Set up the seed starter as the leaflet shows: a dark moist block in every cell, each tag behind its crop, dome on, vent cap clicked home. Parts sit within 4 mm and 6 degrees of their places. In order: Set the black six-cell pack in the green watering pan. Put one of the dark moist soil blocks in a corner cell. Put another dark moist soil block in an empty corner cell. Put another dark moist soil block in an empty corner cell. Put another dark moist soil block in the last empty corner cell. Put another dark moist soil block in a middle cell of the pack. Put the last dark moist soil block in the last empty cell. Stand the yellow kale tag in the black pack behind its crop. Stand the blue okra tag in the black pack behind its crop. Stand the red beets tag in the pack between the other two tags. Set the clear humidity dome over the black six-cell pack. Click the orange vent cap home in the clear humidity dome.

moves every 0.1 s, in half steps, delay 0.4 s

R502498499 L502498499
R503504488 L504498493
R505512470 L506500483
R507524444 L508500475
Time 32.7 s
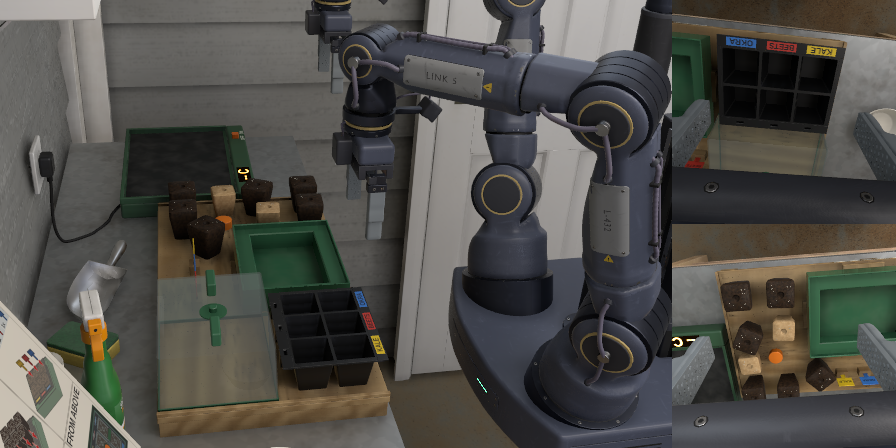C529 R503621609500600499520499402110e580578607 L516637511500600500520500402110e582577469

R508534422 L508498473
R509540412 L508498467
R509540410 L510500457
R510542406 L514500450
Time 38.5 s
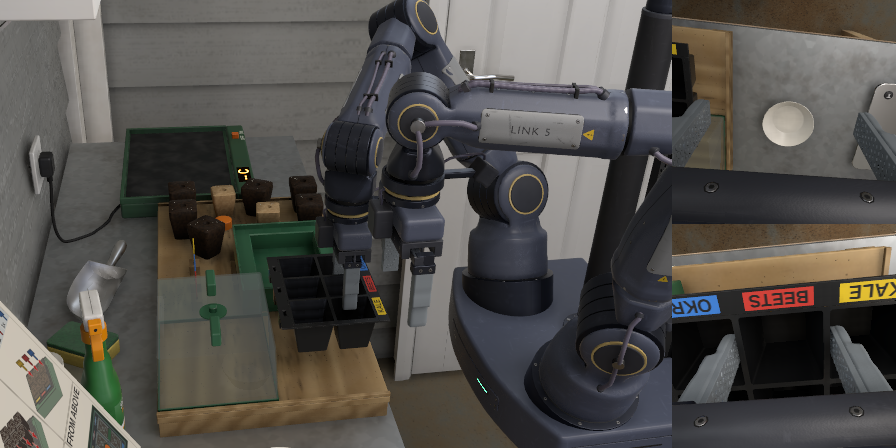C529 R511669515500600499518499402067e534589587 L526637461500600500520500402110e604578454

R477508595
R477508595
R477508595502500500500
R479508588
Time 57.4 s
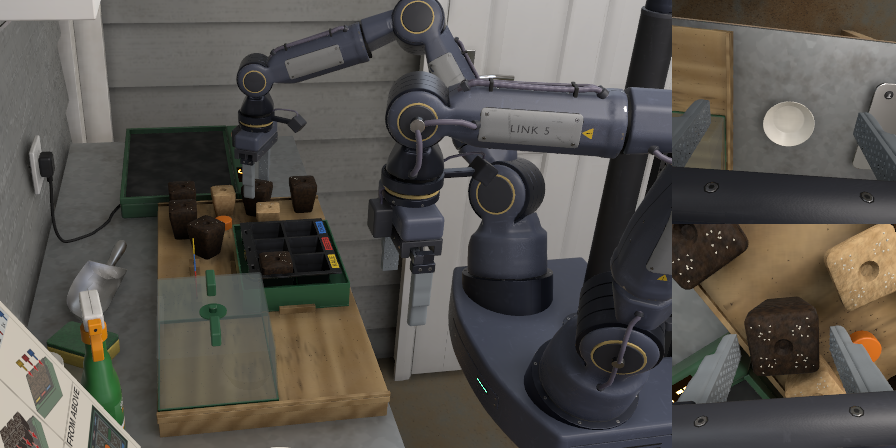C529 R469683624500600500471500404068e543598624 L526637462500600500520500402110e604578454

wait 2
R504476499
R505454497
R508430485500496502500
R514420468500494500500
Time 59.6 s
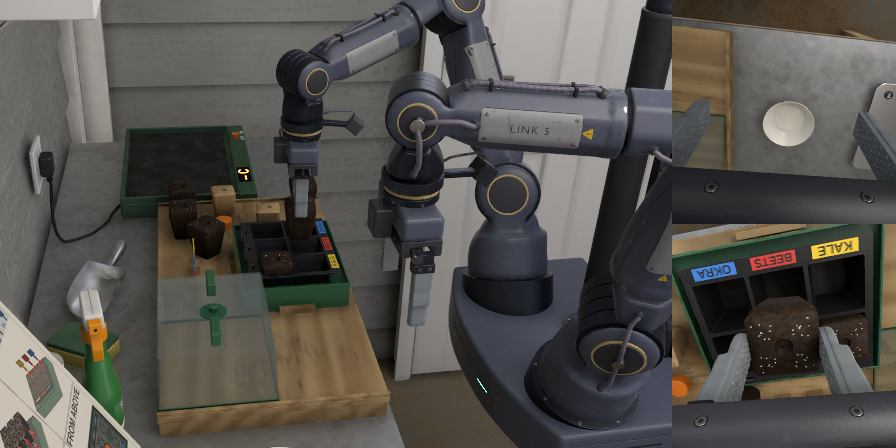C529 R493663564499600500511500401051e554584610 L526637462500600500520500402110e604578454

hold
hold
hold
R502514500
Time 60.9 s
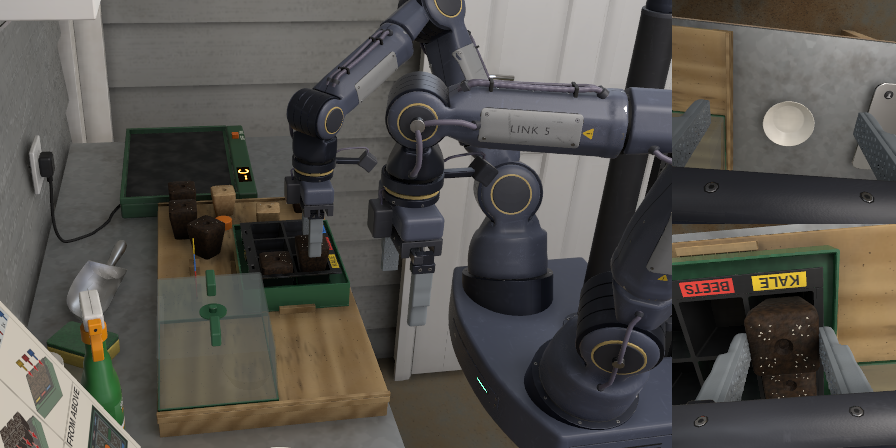C529 R498675553500600500519500402051e545587608 L526637462500600500520500402110e604577454

hold
hold
R502498500500500500517
hold
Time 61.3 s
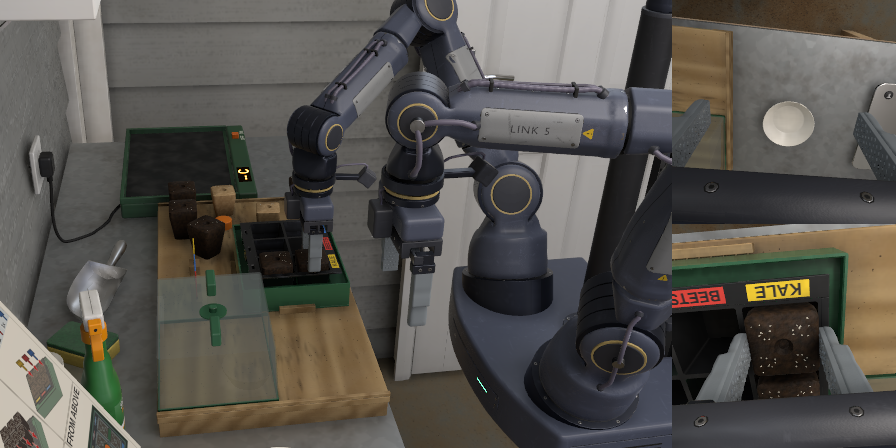C529 R498681553500600500519500402051e543589608 L526637462500600500520500402110e604577454

hold
hold
hold
hold
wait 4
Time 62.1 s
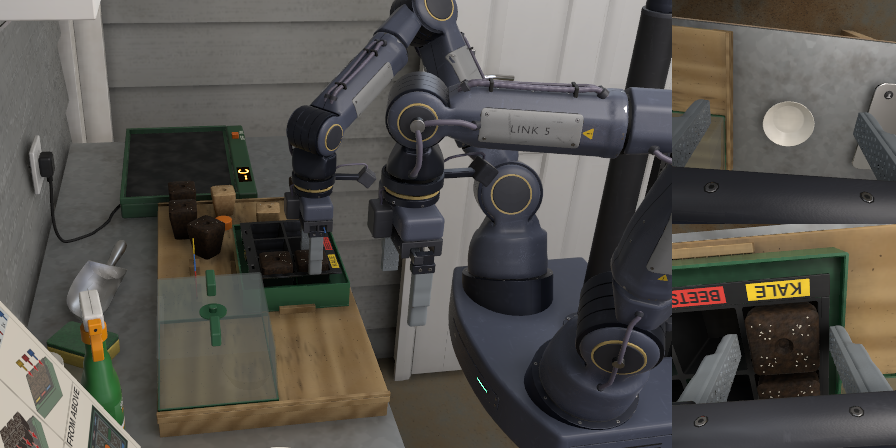C529 R498681553500600500519500402068e543589608 L526637462500600500520500402110e604577454

R502480500
R497460503
R479446518
R459442533
R440462545
R425484556
R420496561
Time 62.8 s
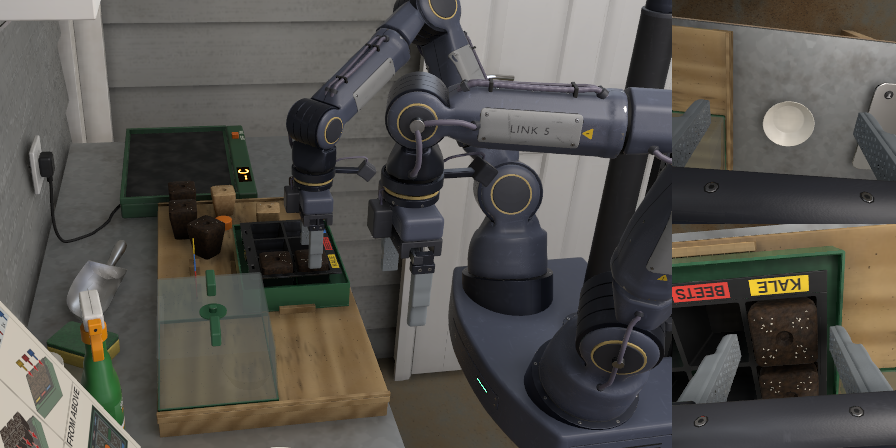C529 R497677553500600500519500402068e544587608 L526637462500600500520500402110e604577454

R422498562502502500500e462530512
R424498560e458534511
R423498558
R420498559
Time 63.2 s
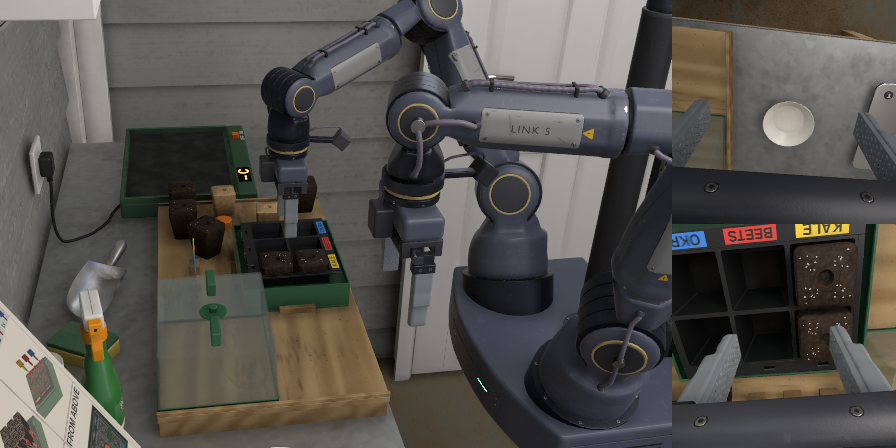C529 R485668562500600499519499402068e544589610 L526637462500600500520500402110e604577454

R422498560
R424498558
R423498558500502500500
R423498558
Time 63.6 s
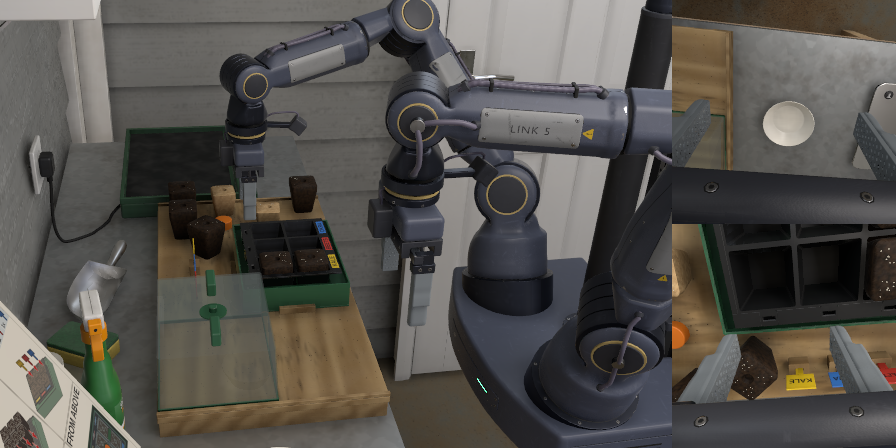C529 R465668577500600500518500402068e532598612 L526637462500600500520500402110e604578454

R428498553
R447498541
R465498527
R482498514
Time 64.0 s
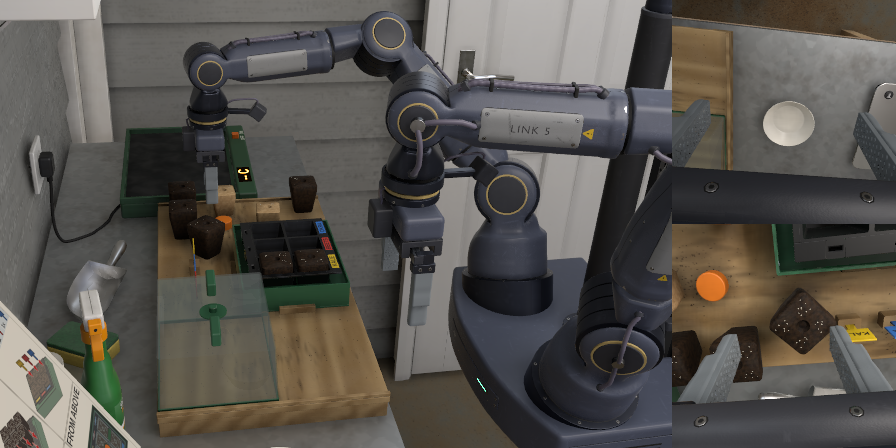C529 R449668589501600499518499402068e524605611 L526637462500600500520500402110e604578454

hold
hold
hold
hold
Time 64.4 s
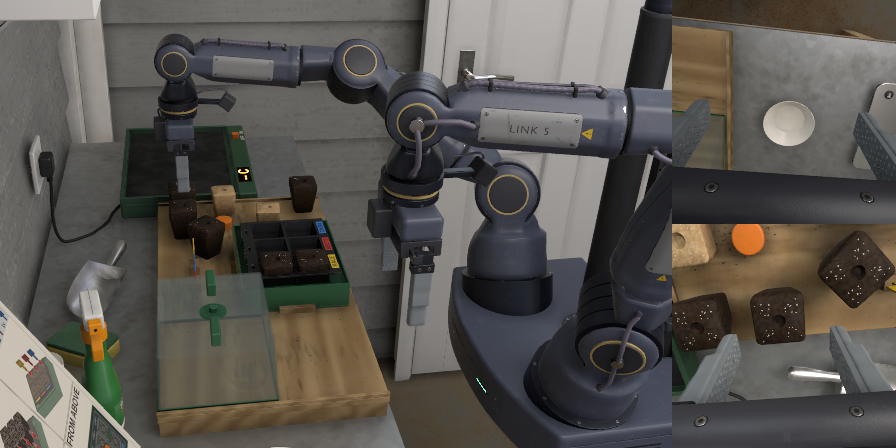C529 R437668598501600499518499402068e514616606 L526637462500600500520500402110e604578454

hold
R504514499
R504532499
R504548499
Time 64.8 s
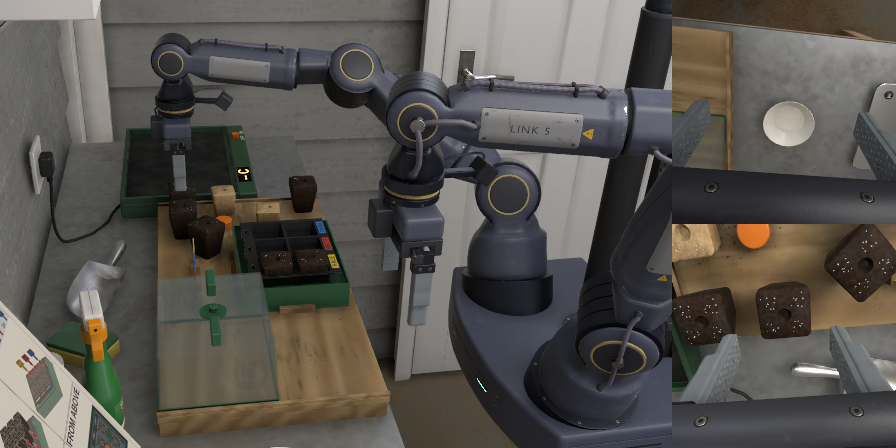C529 R436668599501600500518500402068e513617605 L526637462500600500520500402110e604578454

R504556501
R504550501501500502500e500514518
R502534500
R502516499
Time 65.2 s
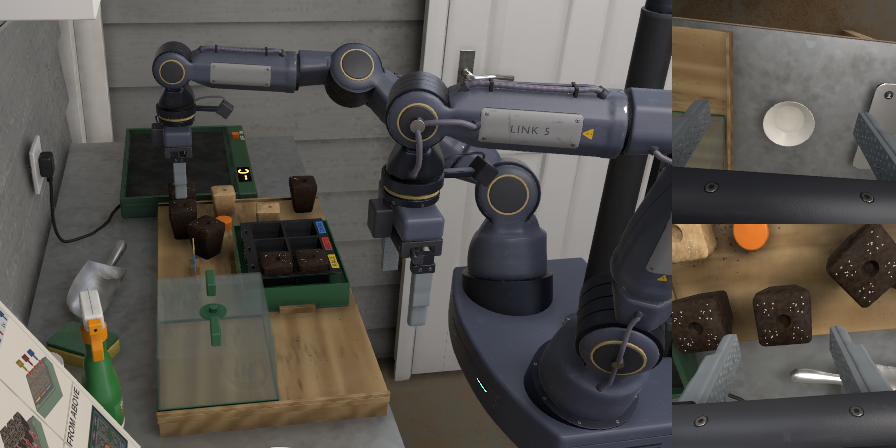C529 R436675599500600500518500402068e514617607 L526637462500600500520500402110e604578454

hold
hold
hold
R502498500500500500477
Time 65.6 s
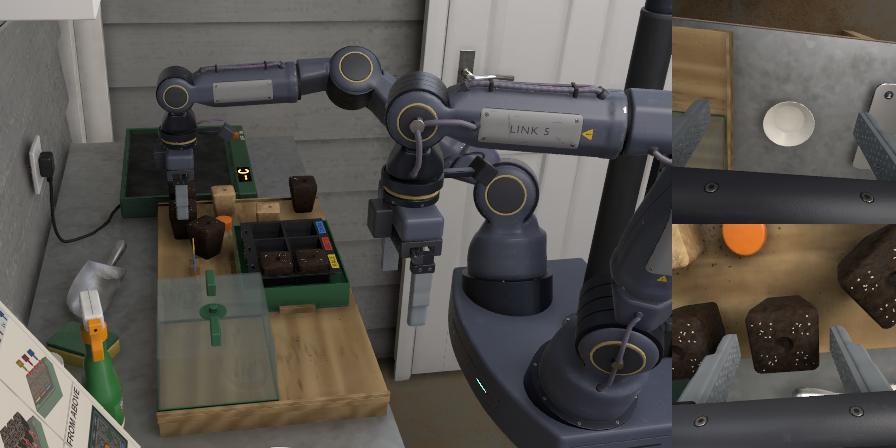C529 R436683599500600500518500402068e514619610 L526637462500600500520500402110e604578454

hold
hold
hold
hold
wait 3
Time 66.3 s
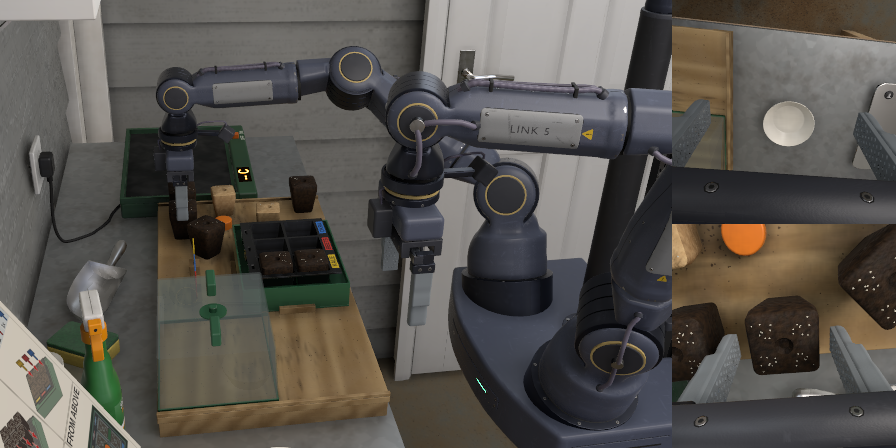C529 R436683599500600500518500402063e514619610 L526637462500600500520500402110e604578454

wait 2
R504480499
R504458499
R505432497
R512416495
R537426484
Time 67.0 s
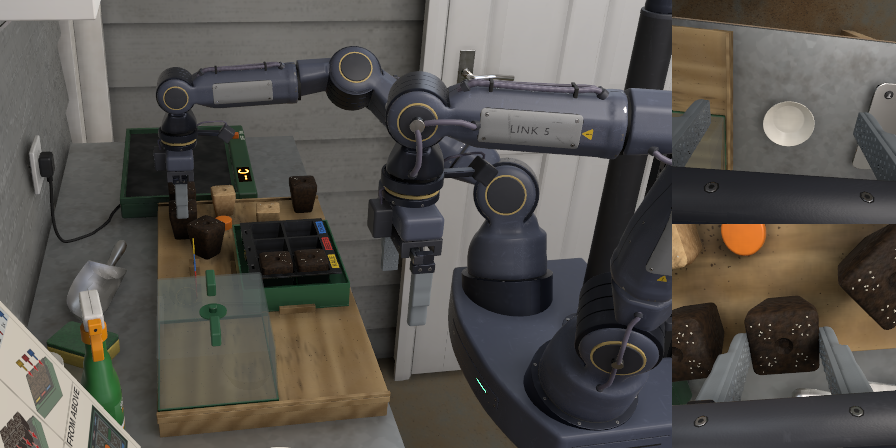C529 R436683599500600500518500402051e514619610 L526637462500600500520500402110e604578454

R564444472
R581470464
R588486459498498500500
R590494460
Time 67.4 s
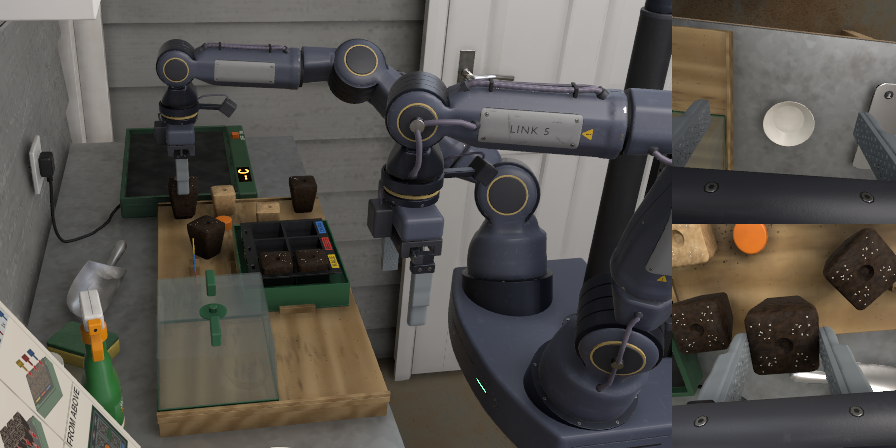C529 R438668598499600500518500402051e515615608 L526637462500600500520500402110e604578454

R590496458e560456516
R590496460
R583496462
R565496470
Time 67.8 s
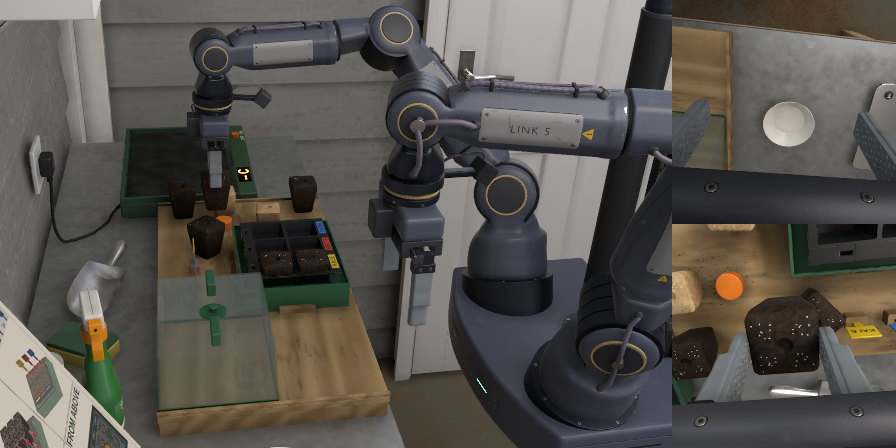C529 R455663590499600500518500402051e529601612 L526637462500600500520500402110e604578454

R544496478
R523498489
hold
hold
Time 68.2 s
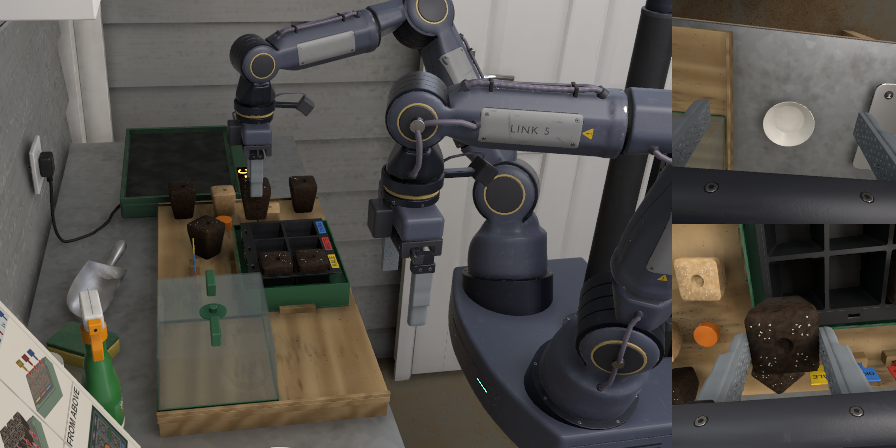C529 R473662581499600500518500402051e543592614 L526637462500600500520500402110e604578454

hold
R502514500
R500534498
R500548498
R500554500500498500500
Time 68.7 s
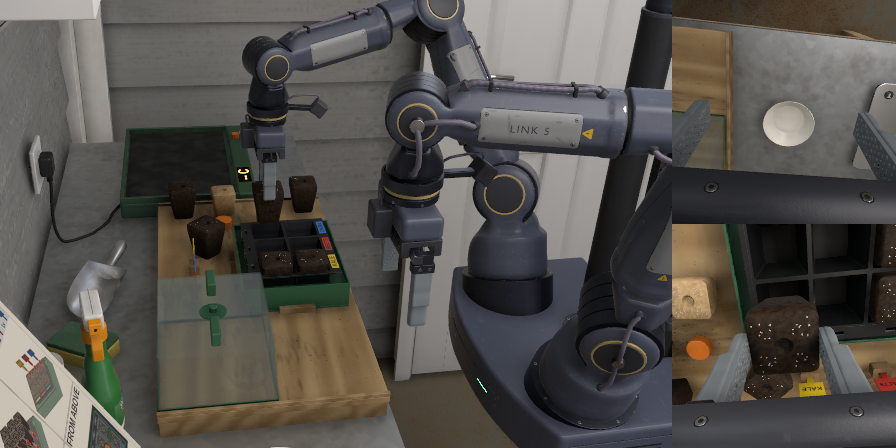C529 R477662579500600500518500402051e547589614 L526637462500600500520500402110e604578454

R501550502
R502542500
R502532499
R502524500
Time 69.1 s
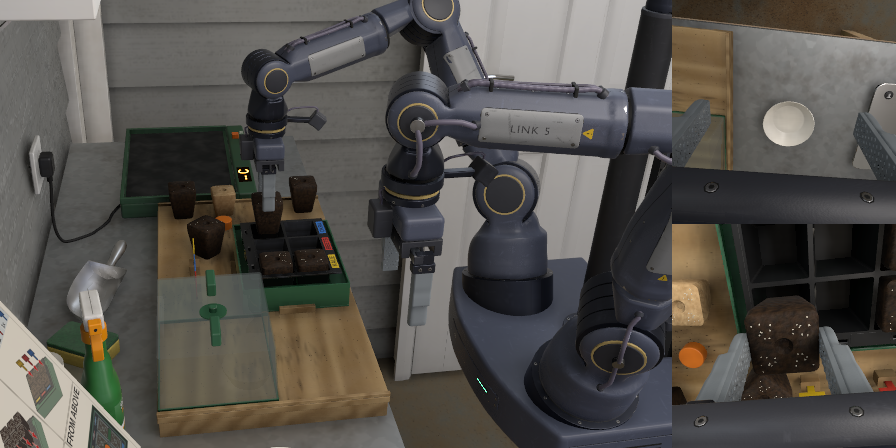C529 R477669579500600500518500402051e544590614 L526637462500600500520500402110e604578454

R502512500
hold
hold
hold
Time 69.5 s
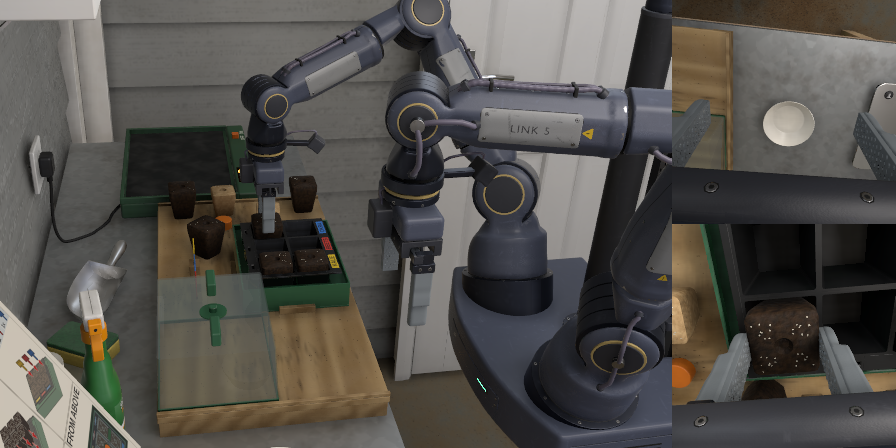C529 R477679579500600500519500402051e541593615 L526637462500600500520500402110e604578454

R502498500500500500517
hold
hold
hold
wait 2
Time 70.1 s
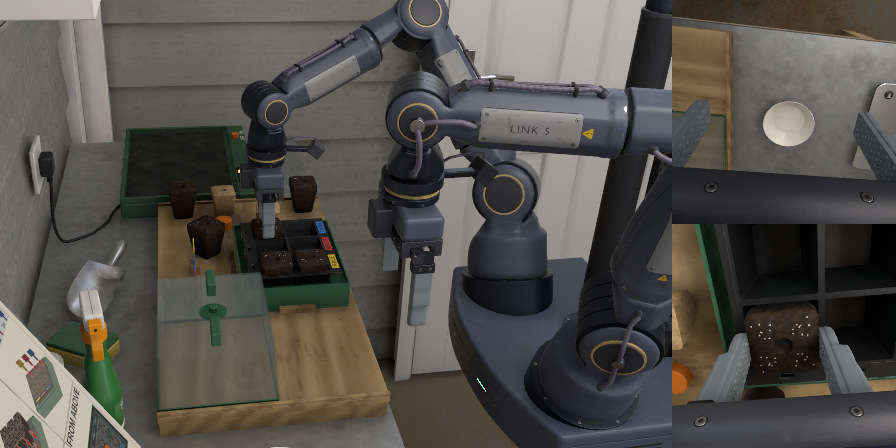C529 R477681579500600500519500402051e541593615 L526637462500600500520500402110e604578454

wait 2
R502480500
R505460505
R510446525
R515444549
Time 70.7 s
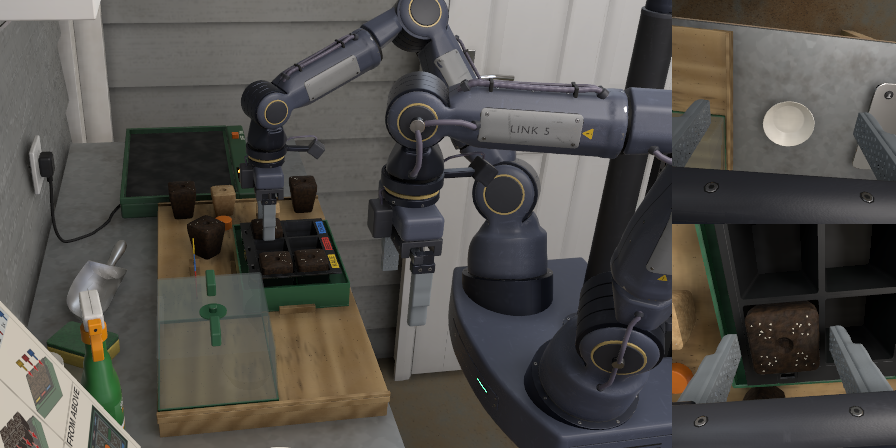C529 R477681579500600500519500402068e541593615 L526637462500600500520500402110e604578454

R522460571
R527484587500502500500e547486517
R529496595e546490515
R527498593
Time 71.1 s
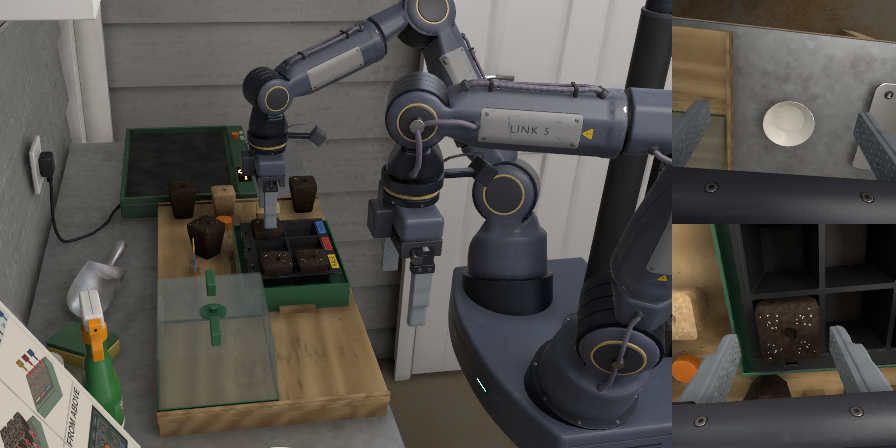C529 R478674581500600500519500402068e545591615 L526637462500600500520500402110e604578454

R528496591
R528496589
R530496591
R525496584
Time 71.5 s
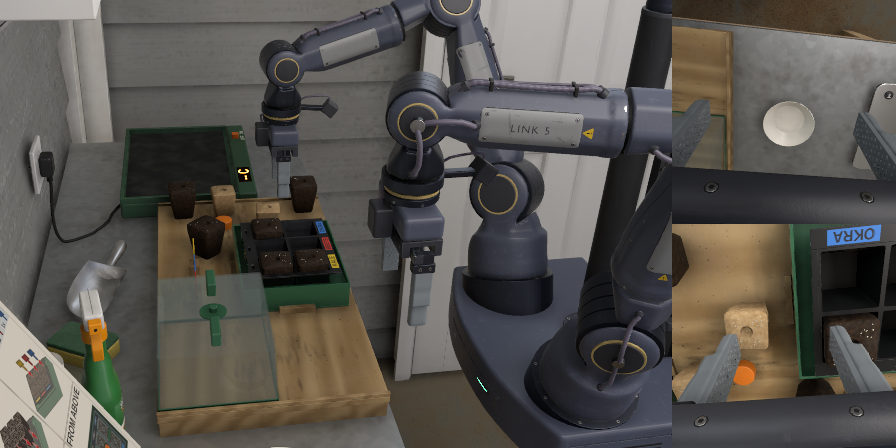C529 R483668599500600500518500402068e556587618 L526637462500600500520500402110e604578454

R520498564502502499500
R516498545
R509498521
R505498505
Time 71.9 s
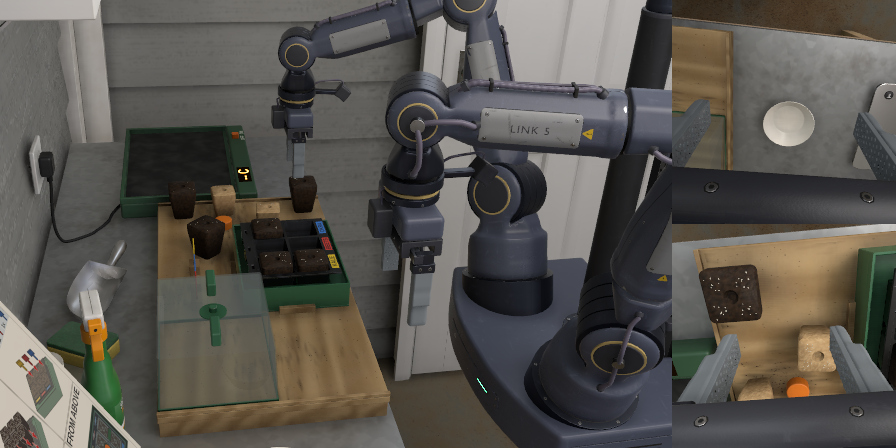C529 R489668619499600499518500402068e563585618 L526637462500600500520500402110e604578454

hold
hold
R502516499
R500534498
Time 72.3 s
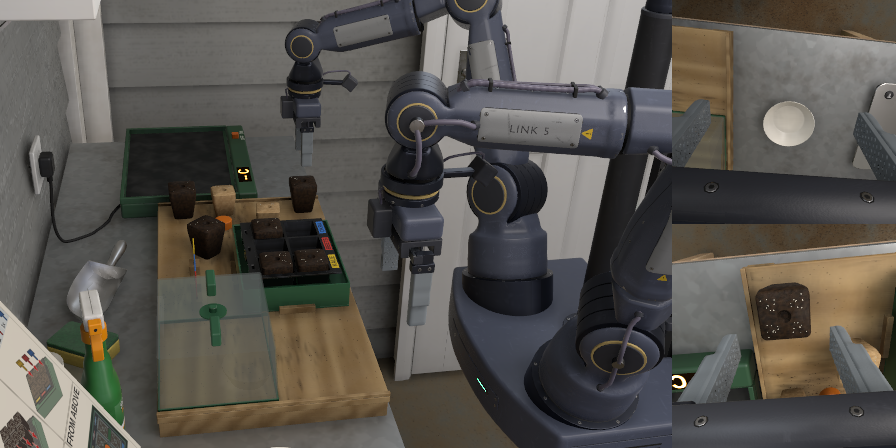C529 R492668630500600500517500402068e565584618 L526637462500600500520500402110e604578454

R500550498
R502556499
R502550499
R502534499500500502500
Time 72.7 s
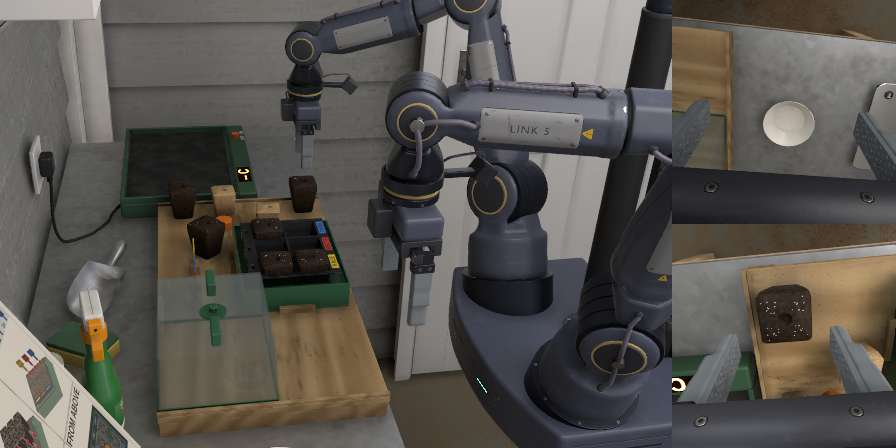C529 R492670630500600500517500402068e565585618 L526637462500600500520500402110e604578454

R502516499
hold
hold
R502498500500500500477
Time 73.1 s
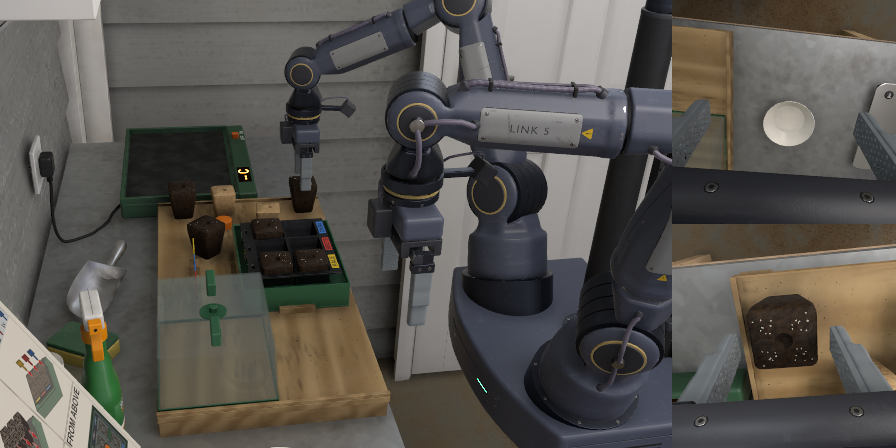C529 R492682630500600500517500402068e561587621 L526637462500600500520500402110e604578454

hold
hold
hold
hold
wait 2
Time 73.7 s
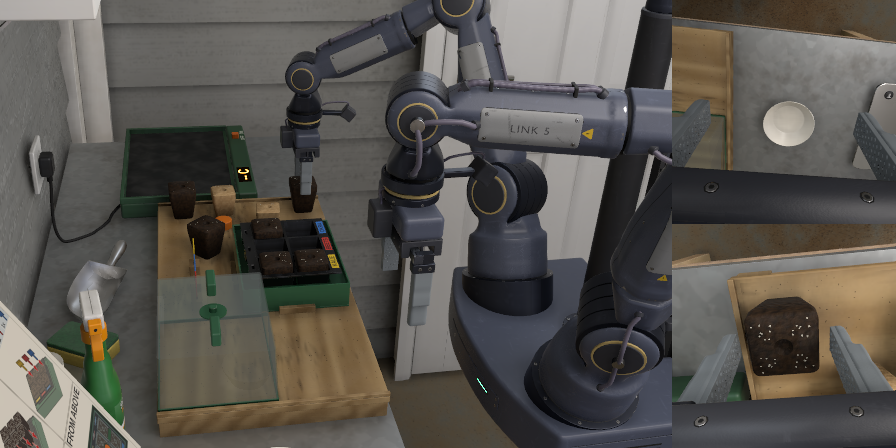C529 R492683630500600500517500402067e560588622 L526637462500600500520500402110e604578454

hold
R502480492
R503460480
R503450451
R504450425
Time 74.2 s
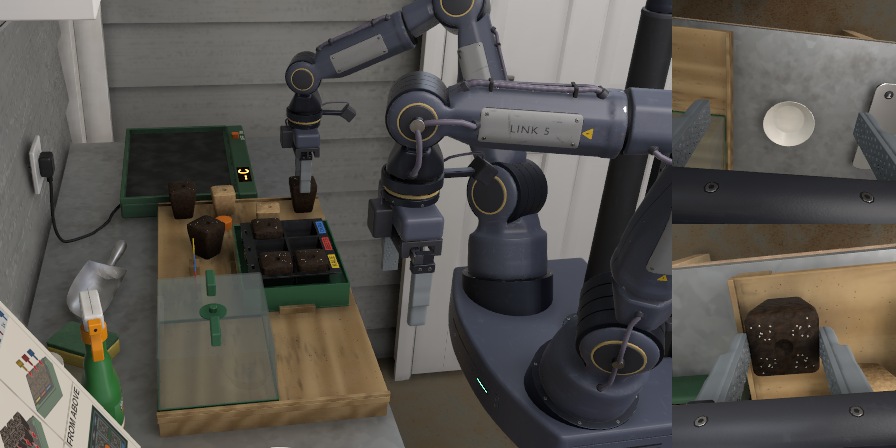C529 R492683630500600500517500402051e560588622 L526637462500600500520500402110e604578454

R502454406500498500500
R502460404
R504464404
R503464402
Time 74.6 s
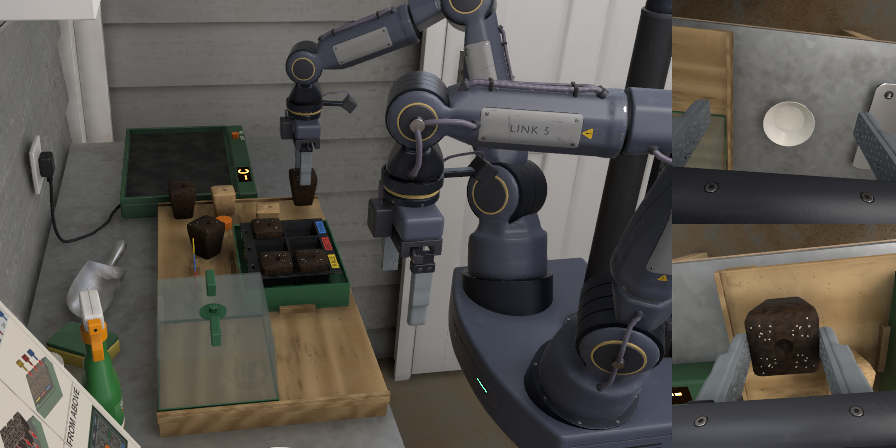C529 R492675622500600500517500401051e563585619 L526637462500600500520500402110e604578454

R502466404e490502500
R503470408498498500500
R504484433
R503496453
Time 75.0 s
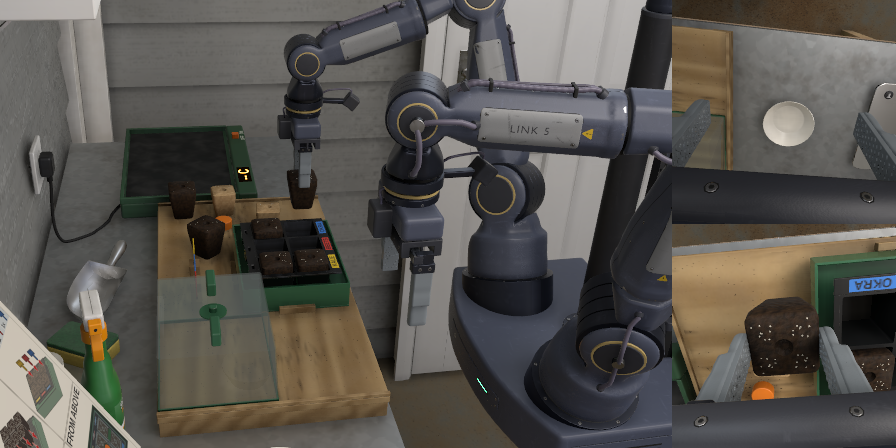C529 R492667601500600501518501402051e565583614 L526637462500600500520500402110e604578454

R504502476
R502500492
hold
hold
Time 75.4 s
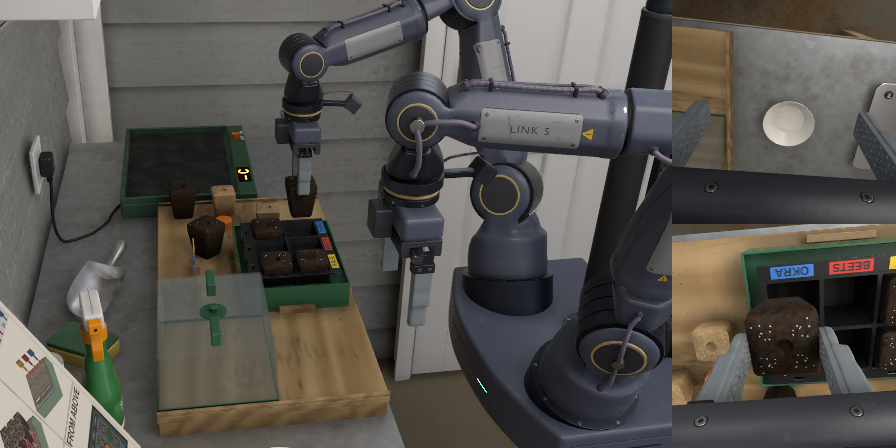C529 R492662584500600500519500402051e562583614 L526637462500600500520500402110e604578454

R502516500
R502534500
R501548502
R501554502
R502550499
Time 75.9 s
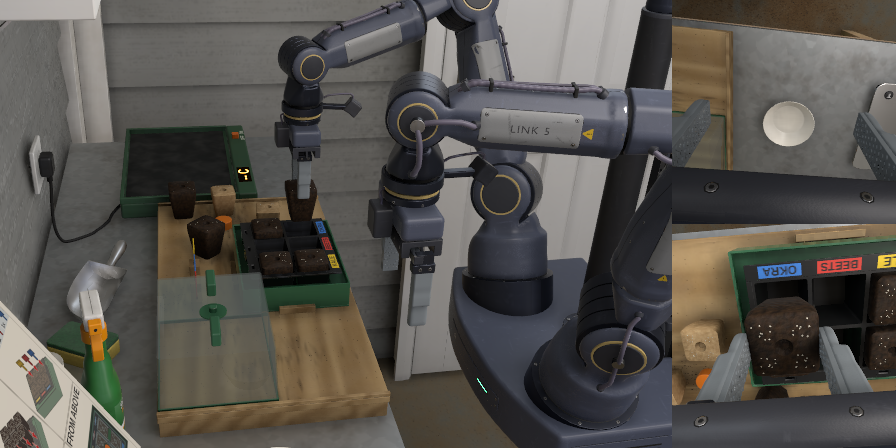C529 R492663582500600500519500402051e560584614 L526637462500600500520500402110e604578454

R502542499
R502534500
R504524501
R504512499
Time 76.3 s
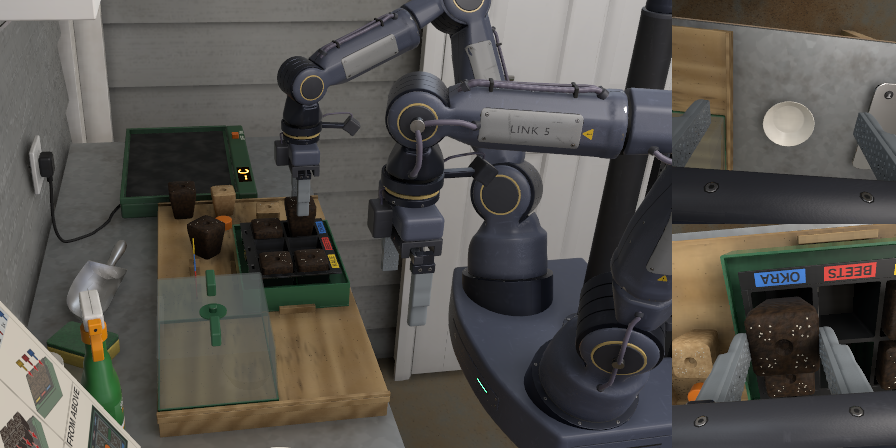C529 R492672582500600500519500402051e557585615 L526637462500600500520500402110e604578454

hold
hold
hold
R502498500500500500517
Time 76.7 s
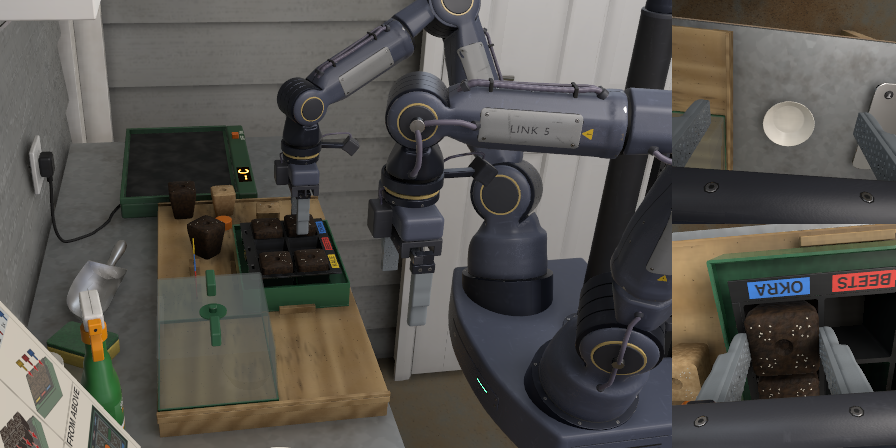C529 R492680582500600500519500402051e554587616 L526637462500600500520500402110e604578454

hold
hold
hold
hold
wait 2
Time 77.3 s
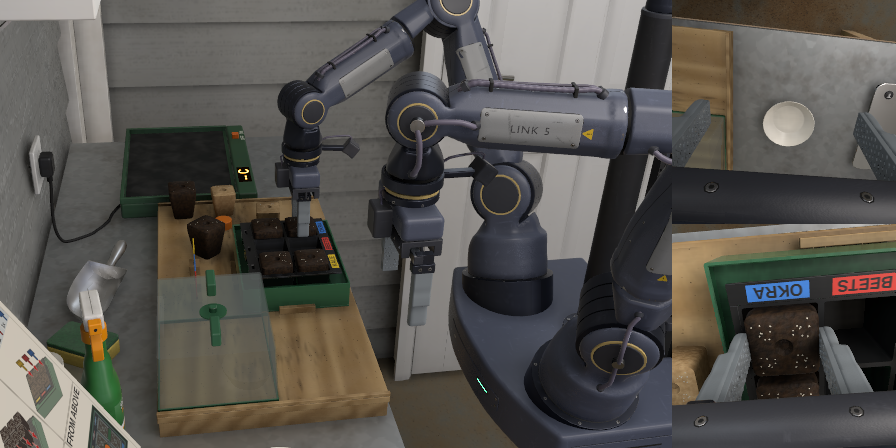C529 R492681582500600500519500402052e553587616 L526637462500600500520500402110e604578454

hold
R500478500500502502500
R494458501500504502500
R477450501500514500500
R457454500500526500500
R445470499500532500500e458520504
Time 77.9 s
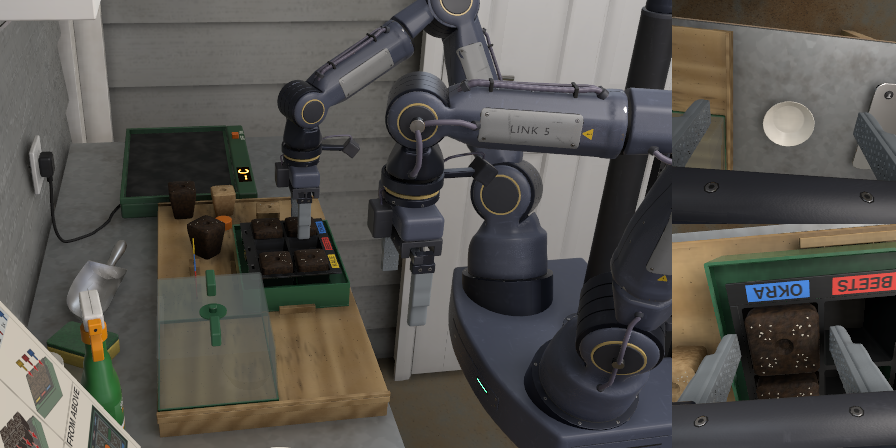C529 R492679582500600500518500402068e554586615 L526637462500600500520500402110e604578454

R442488501500534500500
R442494501500536500500
R443494499500536500500
R442494501500534500500
